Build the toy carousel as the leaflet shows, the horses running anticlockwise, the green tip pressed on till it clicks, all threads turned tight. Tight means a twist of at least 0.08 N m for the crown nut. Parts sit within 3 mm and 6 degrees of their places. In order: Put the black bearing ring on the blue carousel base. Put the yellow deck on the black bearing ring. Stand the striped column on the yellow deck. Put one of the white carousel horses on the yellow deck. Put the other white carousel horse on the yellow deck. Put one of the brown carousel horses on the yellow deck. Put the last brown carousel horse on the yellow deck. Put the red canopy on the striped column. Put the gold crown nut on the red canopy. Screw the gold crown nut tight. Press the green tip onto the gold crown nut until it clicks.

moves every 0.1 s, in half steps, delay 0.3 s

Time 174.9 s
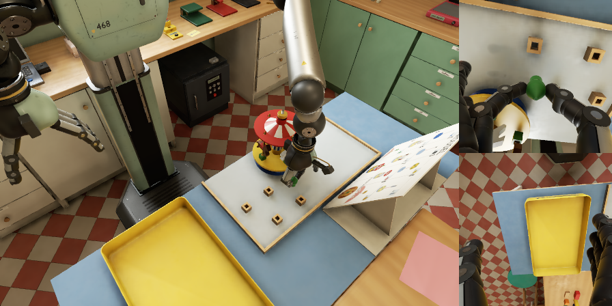C550 R414606335500600500579500562126t500425645i523574647m500574647r477574647e342524345 L547675374500600500427500432019t500520645i523421644m500483647r477414642e538567440

L508400548
L502406557
L492412564
L480422573e512454572
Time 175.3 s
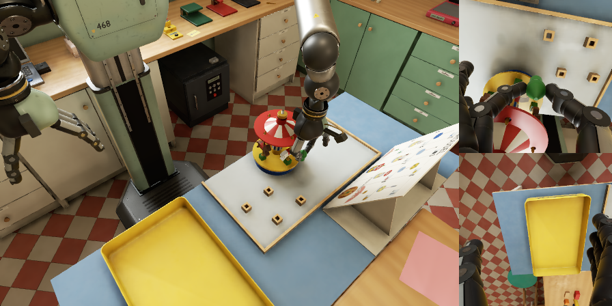C550 R414606335500600500579500562126t500425645i523574647m500574647r477574647e342524345 L550653383500600499427500432019t500520645i523422645m500483647r477414642e543553452

L468436582e506448578
L458460586e505464574
L453482580e508488568
L460502559e508504548
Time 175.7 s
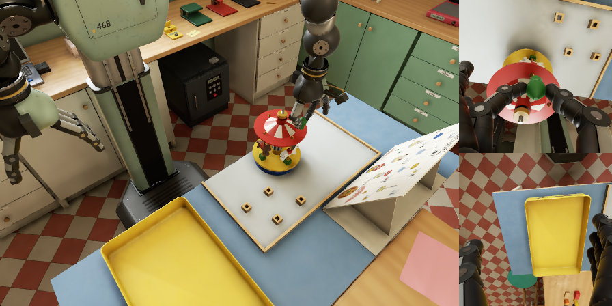C550 R414606335500600500579500562126t500425645i523574647m500574647r477574647e342524345 L547636398501600499427500432019t500520645i523422645m500483647r477414642e546542470

L473512535e505506526
L486510517
hold
hold
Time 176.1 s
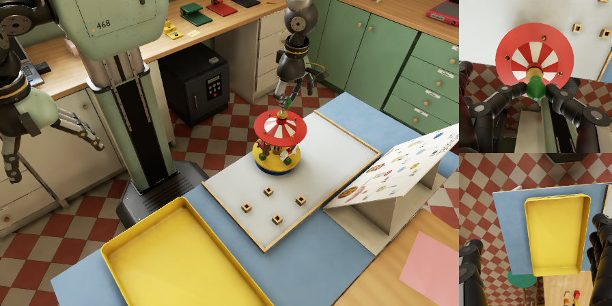C550 R414606336500600500579500562126t500425645i523574647m500574647r477574647e342524345 L539635411500600499427500432019t500520645i523422645m500483647r477414642e548542481

hold
L500508503
L501516501
L500514503
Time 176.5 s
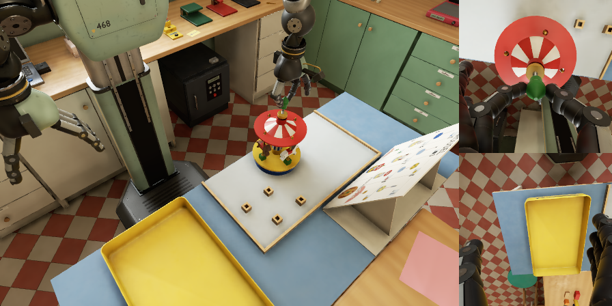C550 R414606335500600500579500562126t500425645i523574647m500574647r477574647e342524345 L538636412500600500427500432019t500520645i523422645m500483647r477414642e548542481

L497508503
L497506503
L499506501
L500504503
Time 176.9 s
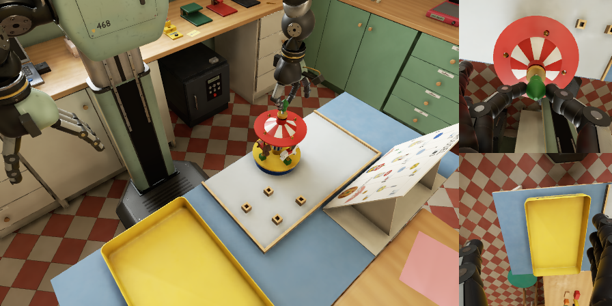C550 R415606335500600500579500562126t500425645i523574647m500574647r477574647e342524345 L538639412500600500427500432019t500520645i523422645m500483647r477414642e548543481

hold
hold
L499506501t500492497i500499500m500513495r500497498
L499512501t500485494i500497499m500522490r500496497
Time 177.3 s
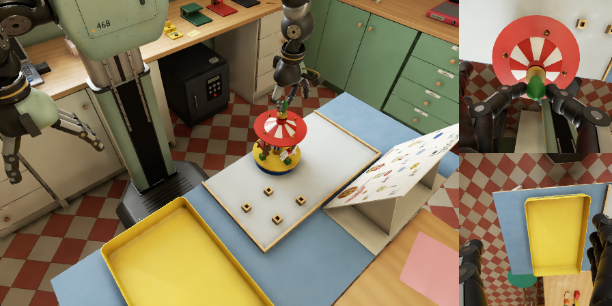C550 R414606335500600500579500562126t500425645i523574647m500574647r477574647e342524345 L538639412500600500427500432018t500520645i523422645m500483647r477414642e548544481

L499516504t500480491i500498499m500530485
L499516504t500480491i500501500m500530485r500497498
L499516504r500497498
L500518503500500500500
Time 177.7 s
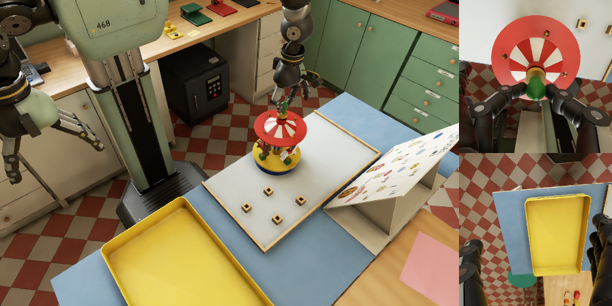C550 R414606335500600500579500562126t500425645i523574647m500574647r477574647e342524345 L538641412500600500427500432017t500519644i523420644m500484646r477413642e548544481

L500518503i500501501r500498499
L500510503
L499500504
L500494503
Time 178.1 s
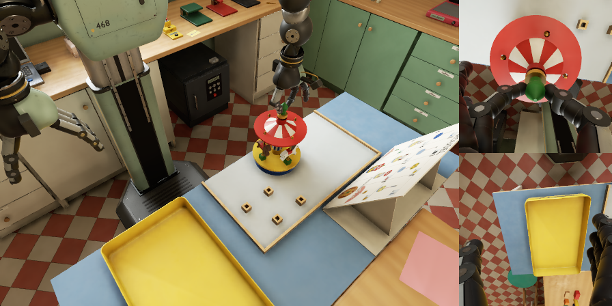C550 R414606335500600500579500562126t500425645i523574647m500574647r477574647e342524345 L538642412500600499427500432016t500518644i523421644m500483646r477413641e549545480

L500494503
hold
hold
Lt500488495m500519492
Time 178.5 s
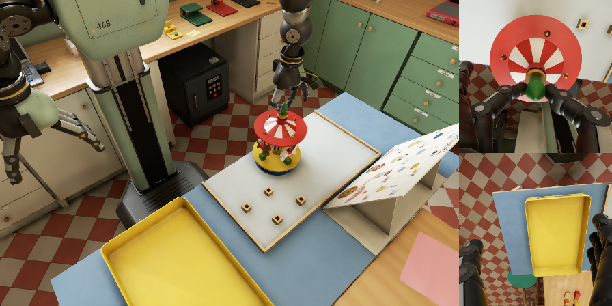C550 R415606335500600500579500562126t500425645i523574647m500574647r477574647e342524345 L538642412500600500427500432017t500518644i523422645m500484646r477411640e549545480

Lt500498499m500504499
Lt500501500m500499500
hold
Lt500500499
Lt500501500m500500499
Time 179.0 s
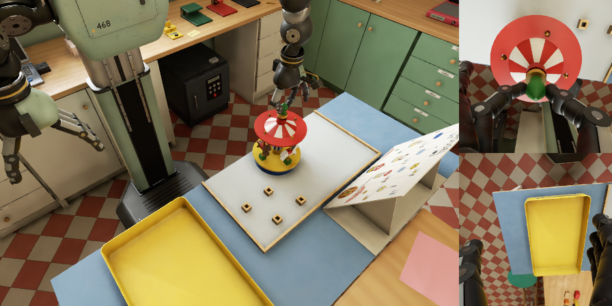C550 R414606335500600500579500562126t500425645i523574647m500574647r477574647e342524345 L538642412500600499427500432020t500520644i523422645m500482647r477411640e549545481

Lt500504500m500497500
Lt500508500i500489494m500491500r500494496
Lt500508500i500484491r500490493
Lt500505500i500484490m500495500r500491493
Li500487491r500492493
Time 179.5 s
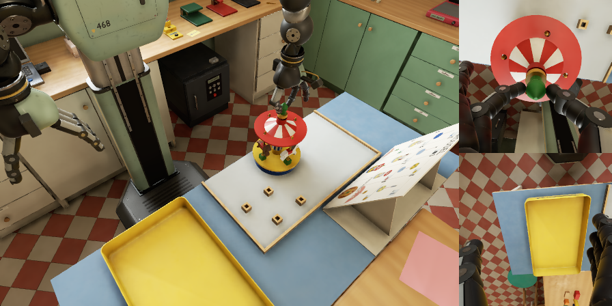C550 R414606335500600500579500562126t500425645i523574647m500574647r477574647e342524345 L538641412500600499427500432027t500524644i523420644m500478646r477410640e549545481

Li500490492r500493494
L499492501r500493494
L499480501i500496497r500496496
L499464501t500503500i500498498m500496500r500498498
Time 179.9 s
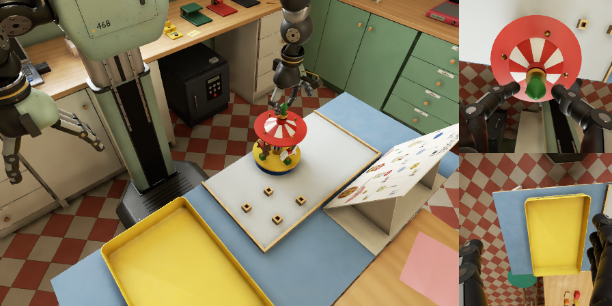C550 R414606335500600500579500562126t500425645i523574647m500574647r477574647e342524345 L538641412500600499427500432037t500529644i523402633m500473646r477402634e549545481

L503450500t500507500m500493500r500499499
L511442494t500510500m500490500e490466501
L526438489t500509501i500496497m500492500e482450493
L538434482i500496496e482454487
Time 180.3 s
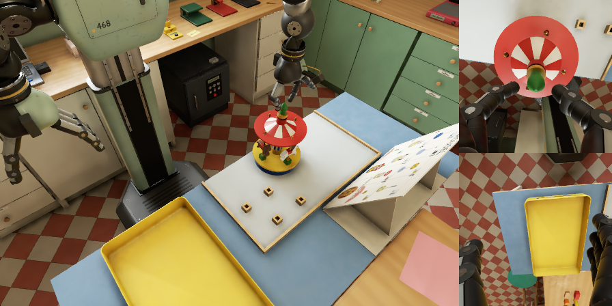C550 R414606335500600500579500562126t500425645i523574647m500574647r477574647e342524345 L539634412500600499427500432042t500531644i523399631m500470646r477398630e548542482

L544434479m500497500e483464480
L540446483i500496497e480462477
L528462489e482464479
L517474494i500497497
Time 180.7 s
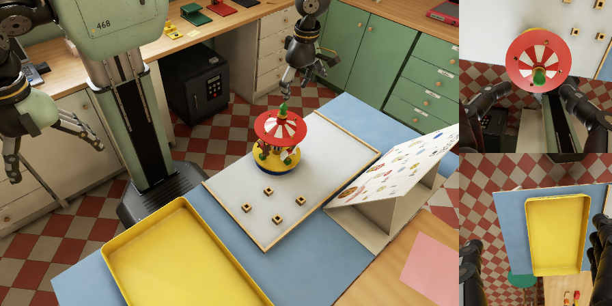C550 R414606335500600500579500562126t500425645i523574647m500574647r477574647e342524345 L546621408500600499427500432058t500539645i523400632m500463646r477398629e544533481

L507486499500500500500
hold
hold
hold
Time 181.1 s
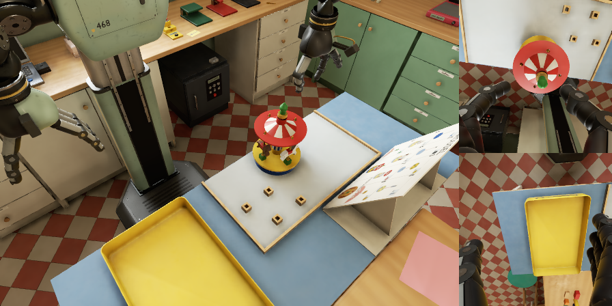C550 R414606335500600500579500562126t500425645i523574647m500574647r477574647e342524345 L551615406500600500427500432059t500539645i523397629m500462646r477398629e542527478

hold
hold
hold
hold
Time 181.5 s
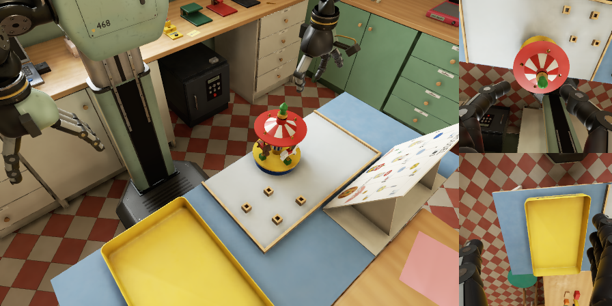C550 R414606335500600500579500562126t500425645i523574647m500574647r477574647e342524345 L551615406500600500427500432059t500539645i523397629m500462646r477398629e542527478

hold
hold
hold
hold
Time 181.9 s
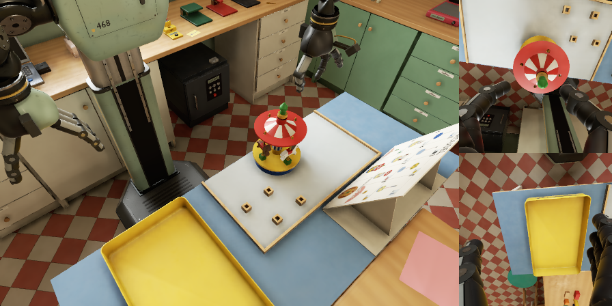C550 R414606335500600500579500562126t500425645i523574647m500574647r477574647e342524345 L551615406500600500427500432059t500539645i523397629m500462646r477398629e542527478

done
